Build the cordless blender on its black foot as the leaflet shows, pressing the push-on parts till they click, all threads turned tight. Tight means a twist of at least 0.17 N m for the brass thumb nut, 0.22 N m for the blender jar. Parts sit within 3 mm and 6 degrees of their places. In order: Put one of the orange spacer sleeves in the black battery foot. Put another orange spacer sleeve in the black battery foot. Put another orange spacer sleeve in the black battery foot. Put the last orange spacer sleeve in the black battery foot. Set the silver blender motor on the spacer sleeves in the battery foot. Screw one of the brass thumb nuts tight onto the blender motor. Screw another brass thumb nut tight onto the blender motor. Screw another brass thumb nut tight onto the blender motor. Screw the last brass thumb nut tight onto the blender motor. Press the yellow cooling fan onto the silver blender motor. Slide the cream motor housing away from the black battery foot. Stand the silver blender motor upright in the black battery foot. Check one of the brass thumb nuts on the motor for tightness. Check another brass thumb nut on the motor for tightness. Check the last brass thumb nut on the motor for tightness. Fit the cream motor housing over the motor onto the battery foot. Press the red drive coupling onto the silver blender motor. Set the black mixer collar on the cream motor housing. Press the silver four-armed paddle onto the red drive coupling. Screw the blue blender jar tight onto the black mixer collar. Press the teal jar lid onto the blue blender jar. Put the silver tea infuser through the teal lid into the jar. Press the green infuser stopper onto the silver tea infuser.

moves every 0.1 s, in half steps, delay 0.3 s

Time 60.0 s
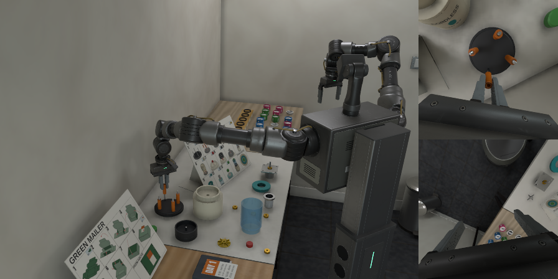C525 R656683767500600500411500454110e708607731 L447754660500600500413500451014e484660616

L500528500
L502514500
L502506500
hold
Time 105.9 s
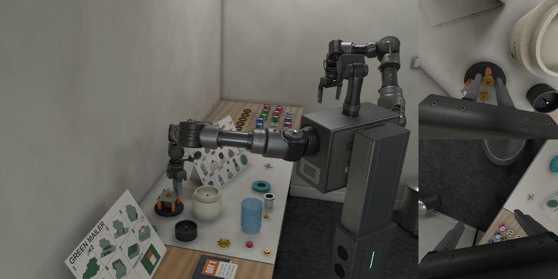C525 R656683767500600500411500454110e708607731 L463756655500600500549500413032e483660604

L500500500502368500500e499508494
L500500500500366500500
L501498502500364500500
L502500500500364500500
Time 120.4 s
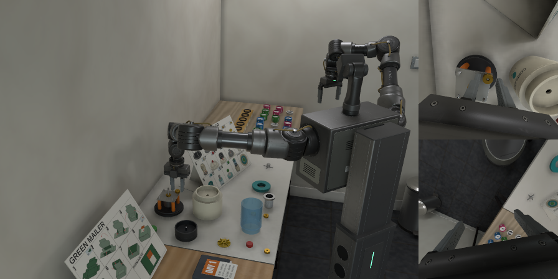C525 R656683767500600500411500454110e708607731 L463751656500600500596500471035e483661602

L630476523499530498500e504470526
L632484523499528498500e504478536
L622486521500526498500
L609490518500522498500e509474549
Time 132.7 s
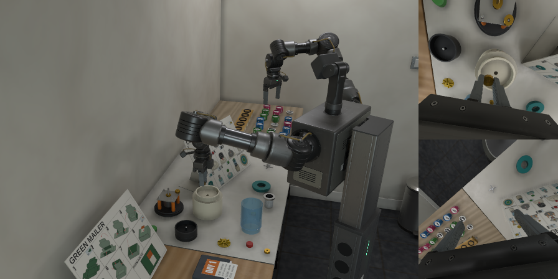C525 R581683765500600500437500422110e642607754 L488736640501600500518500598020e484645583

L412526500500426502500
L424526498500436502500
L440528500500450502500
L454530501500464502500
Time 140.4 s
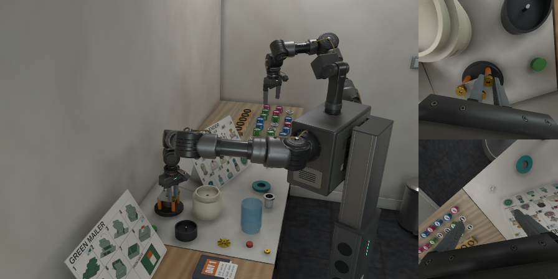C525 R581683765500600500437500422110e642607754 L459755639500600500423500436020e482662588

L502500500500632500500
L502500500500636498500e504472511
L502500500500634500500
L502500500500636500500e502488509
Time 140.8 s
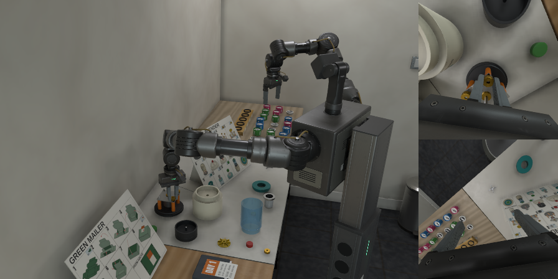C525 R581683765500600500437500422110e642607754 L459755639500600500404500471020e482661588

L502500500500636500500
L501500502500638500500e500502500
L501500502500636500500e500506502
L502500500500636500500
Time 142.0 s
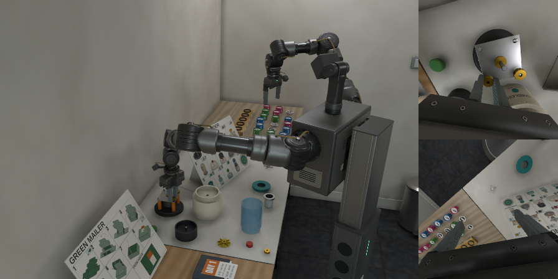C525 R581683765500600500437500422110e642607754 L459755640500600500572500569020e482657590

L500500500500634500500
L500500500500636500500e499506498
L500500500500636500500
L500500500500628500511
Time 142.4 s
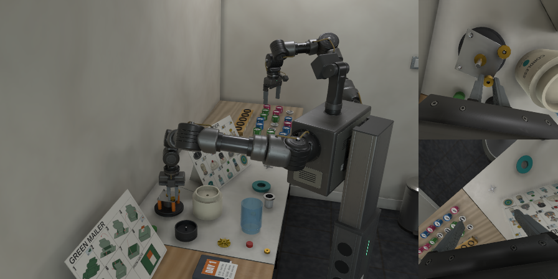C525 R581683765500600500437500422110e642607754 L459755640500600500599500488020e482657591

L500500500500586500500
L500500500500540500500
hold
L500500500500492500500
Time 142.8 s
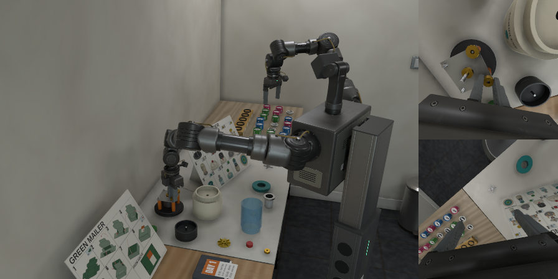C525 R581683765500600500437500422110e642607754 L459755640500600500556500417027e482656591

L500498500500450500500
L500498500500404500500
L500498500500372500500
L500500498500366500500
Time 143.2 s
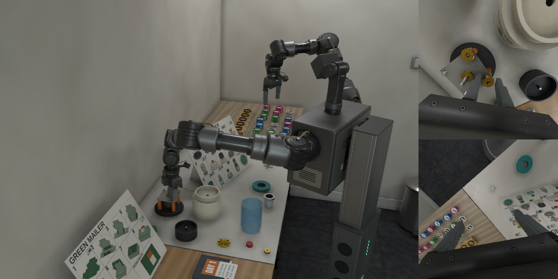C525 R581683765500600500437500422110e642607754 L459755640500600500551500414031e483655591

L500500500500364500500
L500500500500364500500
L500500500500366500500
L500500500500366500500e499504496
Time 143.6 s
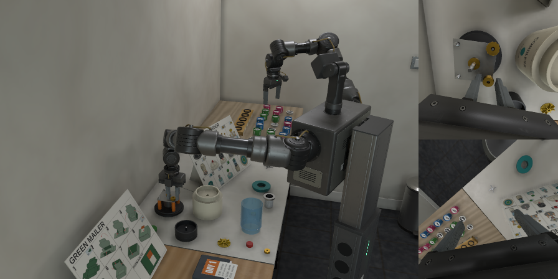C525 R581683765500600500437500422110e642607754 L459755640500600500598500478031e482659589

L500500498500364500500
L500498500500364500500e501492502
L500500498498364500500
L500500502500364500500e503496505
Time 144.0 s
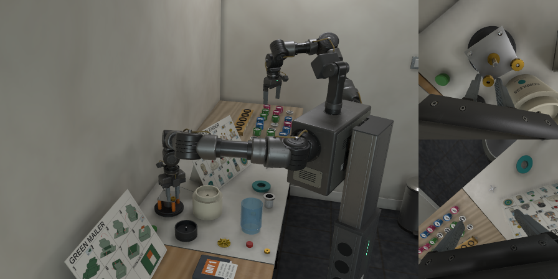C525 R581683765500600500437500422110e642607754 L459755640500600500579500562031e482664588

L500502500500364500500
L500498500500366500500e500498498
L500498498500366500500e500502498
L502500500500364500500e501492504
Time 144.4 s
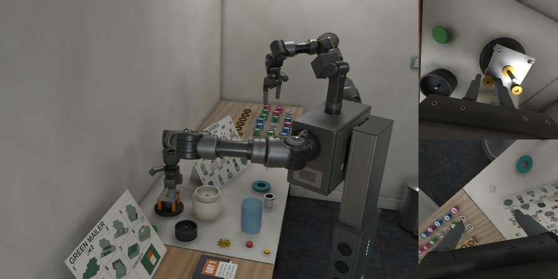C525 R581683765500600500437500422110e642608754 L459755640500600500490500599031e482663588

L502502500498364500500
L500498500500364500500e501496502
Re500500502 L500502498500366500500
L500498500500364500500e500496500
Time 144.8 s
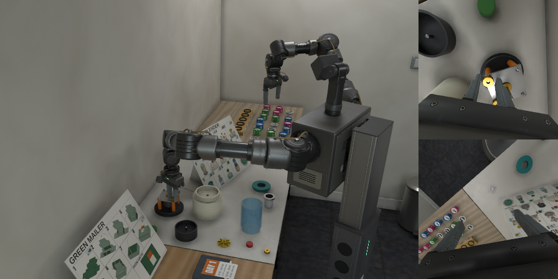C525 R581683765500600500437500422110e642608754 L459755640500600500423500564031e482664587

L500498500500364500500e500498502
L502502499500372500469e500498500
L500500500500414500500
L500500500500460500500
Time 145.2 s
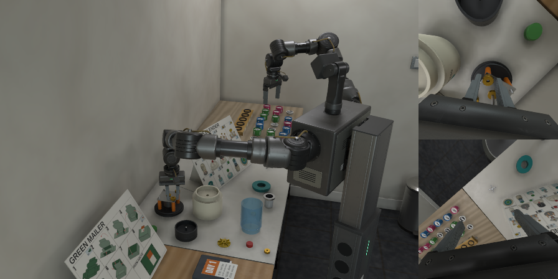C525 R581683765500600500437500422110e642607754 L459755640500600500402500480031e482663588

hold
hold
hold
hold
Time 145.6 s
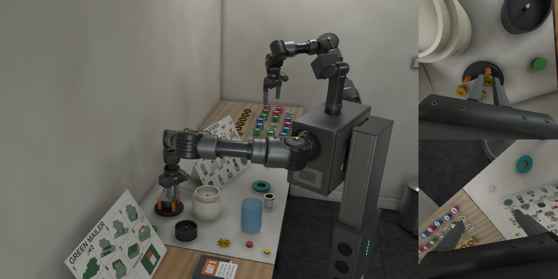C525 R581683765500600500437500422110e642607754 L459755640500600500423500436020e482663588

hold
L500500500500550500500e501486504
L500502500500600500500
L500502500500632500500
L500502500500634500500e504474511
L500502500500636500500
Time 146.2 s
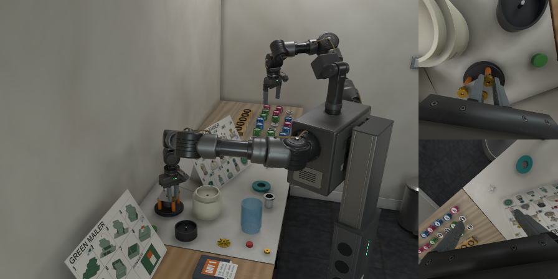C525 R581683765500600500437500422110e642607754 L459755640500600500408500461020e482661589

L500502500500636500500e502490509
L500502500500634500500
L500502500500634500500e500500500
L500502500500634500500e500506502
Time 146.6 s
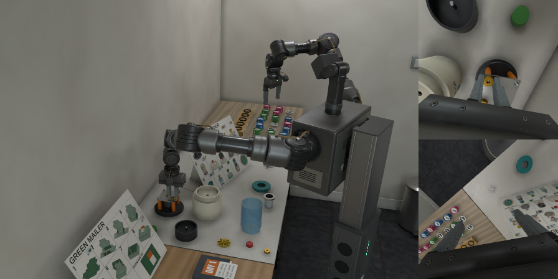C525 R581683765500600500437500422110e642607754 L459755640500600500407500537020e482657590

L500502500500636500500
L500502500500636500500e500504502
L500502500500636500500
L500502500500634500500e500508502
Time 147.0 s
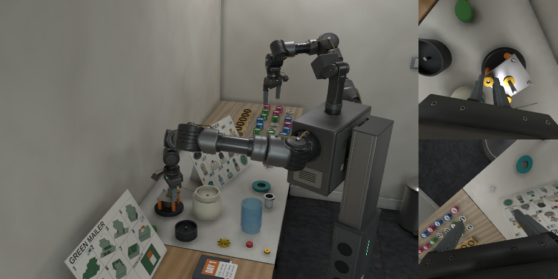C525 R581683765500600500437500422110e642607754 L459755640500600500470500595020e482657590

L500502500500634500500
L500502500500636500500e500508502
L500502500500636500500e500506502
L500502500500634500500
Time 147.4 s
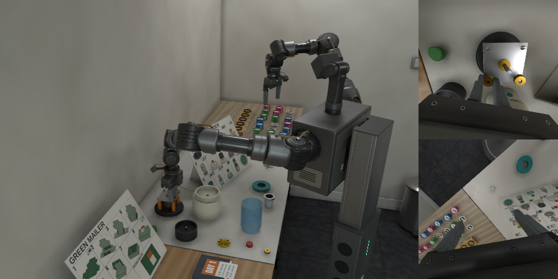C525 R581683765500600500437500422110e642607754 L459755640500600500555500583020e482657590

L500502500500636500500e500500500
L500502500500636500500
L500502502500636500500e499506496
L500502502500634500500
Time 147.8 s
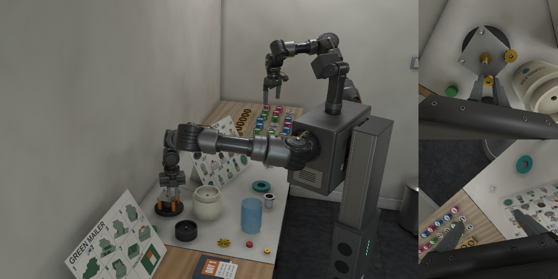C525 R581683765500600500437500422110e642607754 L459755639500600500600500510020e482657590

L500502500500626500511
L500502500500586500500
L500502500500540500500
hold
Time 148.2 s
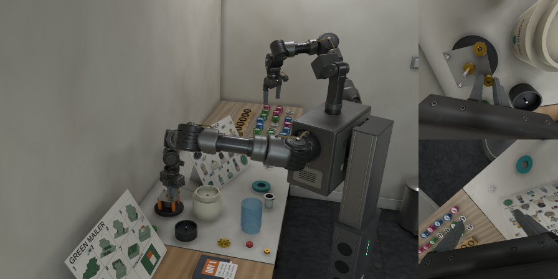C525 R581683765500600500437500422110e642607754 L459755640500600500570500429020e482657590

L500498500500492500500
L500496500500450500500
L500496500500404500500
L500498500500374500500
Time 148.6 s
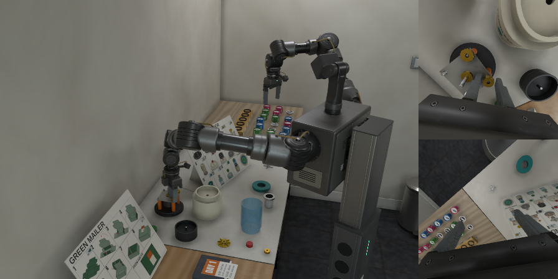C525 R581683765500600500437500422110e642607754 L459756640500600500548500412031e483656591

L500502500500364500500
L500500500500364500500
L500500500500366500500
L500500500500366500500
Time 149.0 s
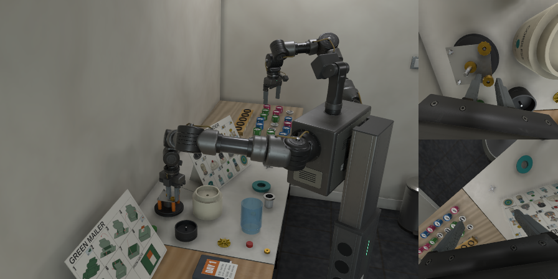C525 R581683765500600500437500422110e642607754 L459755640500600500590500457031e482658590

L500500500500366500500e499506496
L500500498500364500500
L500498500500364502500e500492500
L502500499498364500500
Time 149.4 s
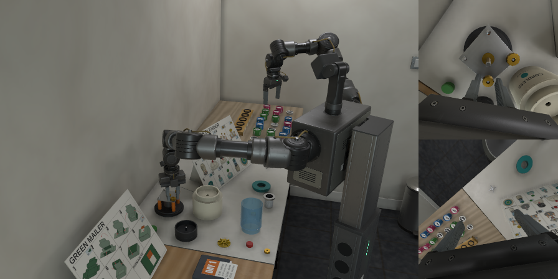C525 R581683765500600500437500422110e642607754 L459755640500600500590500543031e482663588

L500500500500364500500e501490504
L500502500500364500500
L500500500500366500500e503492503
L502500500500364500500
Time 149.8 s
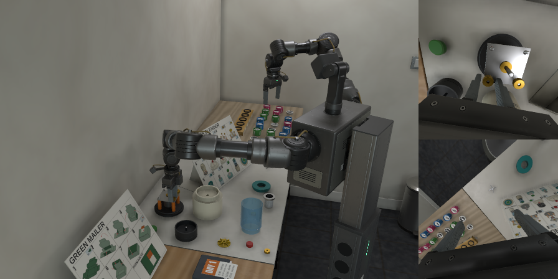C525 R581683765500600500437500422110e642607754 L459755640500600500523500597031e482663588

L500498500500366500500e500496498
L500498500500364500500
L500500498500364500500e501496502
L500498498500364500500
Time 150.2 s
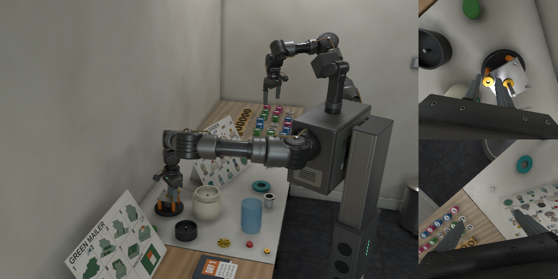C525 R581683765500600500437500422110e642607754 L459755640500600500439500579031e482663588

L500500500500366500500e501492504
L502502500500364498500
L500500502500372500469e500492502
L500500498500414500500
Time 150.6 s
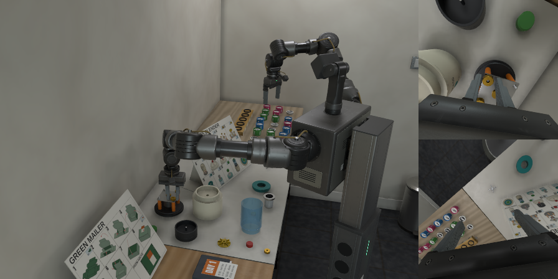C525 R581683765500600500437500422110e642607754 L459755640500600500400500503031e482663588

hold
L500498500500492500500
hold
hold
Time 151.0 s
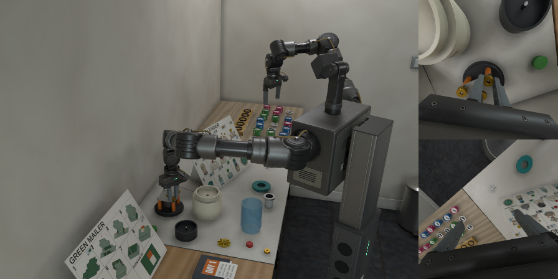C525 R581683765500600500437500422110e642607754 L459755640500600500422500437021e482663588

hold
L500500500500550500500e501488504
L500500500500600500500
L500500500500632500500
L500500500500636500500e504472511
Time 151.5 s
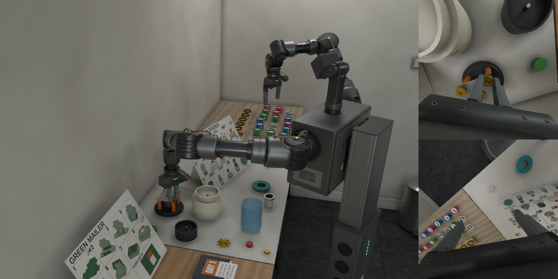C525 R581683765500600500437500422110e642607754 L459755640500600500422500437020e482663588

L500500500500634500500
L500500500500636500500e503484507
L500500500500634500500e500500500
L500500500500636500500
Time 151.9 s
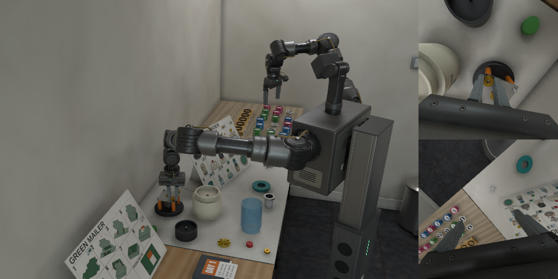C525 R581683765500600500437500422110e642607754 L459755640500600500403500526020e482658590

L500500500500636500500e500504502
L500500500500636500500
L500500500500636500500e500506502
L500500500500636500500
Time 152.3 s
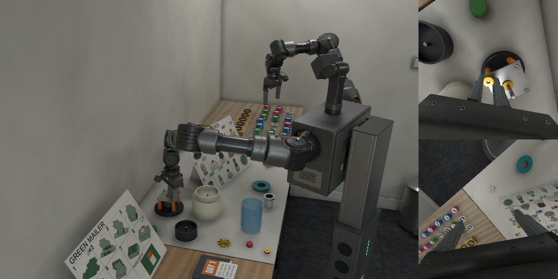C525 R581683765500600500437500422110e642607754 L459755640500600500450500586020e482657590

L500500500500636500500e500502500
L500500500500636500500e500500500
L500500500500634500500e500506502
L500500502500634500500e500504502
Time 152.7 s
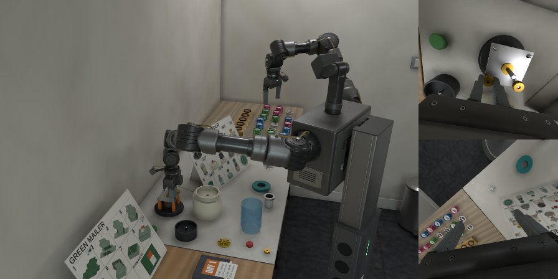C525 R581683765500600500437500422110e642607754 L459755639500600500536500593020e482657590

L500500502500636500500
L500500502500636500500e500500500
L500500502500636500500
L500500502500636500500e499506496
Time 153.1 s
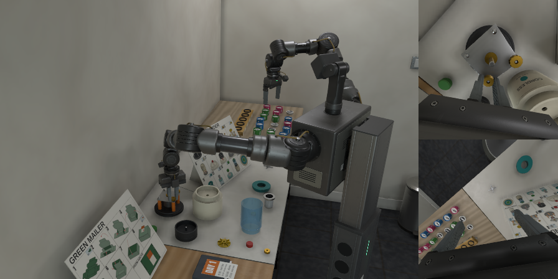C525 R581683765500600500437500422110e642607754 L459755639500600500595500532020e482658590

L500500502500636500500
L500500500500628500511
L502500500500588500500
L502500500500540500500
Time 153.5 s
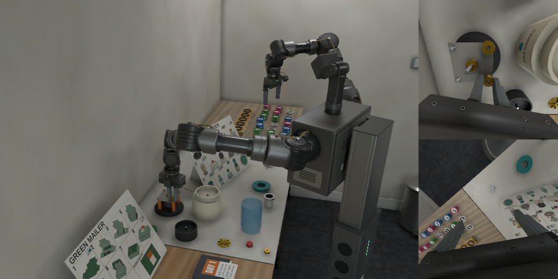C525 R581683765500600500437500422110e642607754 L459755639500600500584500446020e482657590

hold
L498500500500492500500
L498498500500452500500
L500498500500408500500
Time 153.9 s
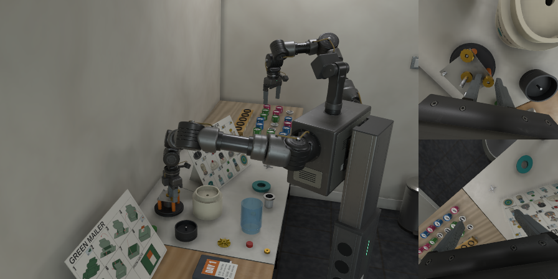C525 R581683766500600500437500422110e642607754 L459755640500600500548500412031e483656591

L500498500500378500500
L500500498500372500500
L500500500500370500500
L500500500500372500500
